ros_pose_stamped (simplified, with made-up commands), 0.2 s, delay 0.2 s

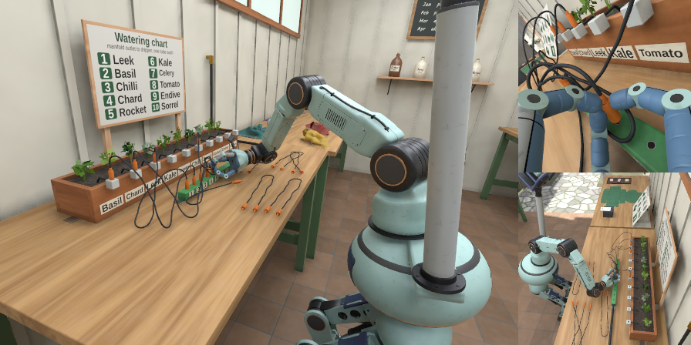R 580 -110 56, 57 81 -12, 35 -37 -86, 7, tips 0 -11 131, 12 7 133, -8 -2 131. Base. Camera 60 762 418, 33 -88 -35, -93 -37 6
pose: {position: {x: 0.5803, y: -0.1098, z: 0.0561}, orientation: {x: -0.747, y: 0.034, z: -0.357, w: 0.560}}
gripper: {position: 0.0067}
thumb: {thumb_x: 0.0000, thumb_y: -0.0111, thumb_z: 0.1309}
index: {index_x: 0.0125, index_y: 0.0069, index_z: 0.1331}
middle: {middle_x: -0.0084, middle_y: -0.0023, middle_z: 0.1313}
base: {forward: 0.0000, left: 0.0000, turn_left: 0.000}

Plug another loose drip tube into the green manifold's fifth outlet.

pose: {position: {x: 0.5795, y: -0.1100, z: 0.0379}, orientation: {x: -0.750, y: 0.035, z: -0.354, w: 0.558}}
gripper: {position: 0.0000}
thumb: {thumb_x: 0.0000, thumb_y: -0.0045, thumb_z: 0.1273}
index: {index_x: -0.0025, index_y: -0.0011, index_z: 0.1228}
middle: {middle_x: 0.0038, middle_y: -0.0020, middle_z: 0.1232}
